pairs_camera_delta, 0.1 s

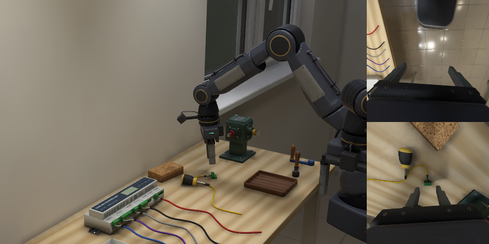R 92 118 1830, 8 94 32, -9 -31 95, 42. L 362 164 1204, -2 95 31, 79 21 -57, 110. Camera 1555, 2 -95 -31

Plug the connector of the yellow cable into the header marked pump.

R: position x=-1 y=+17 z=+5 rotation rx=+0.0 ry=+2.7 rz=+1.0 | L: position x=+0 y=+0 z=+0
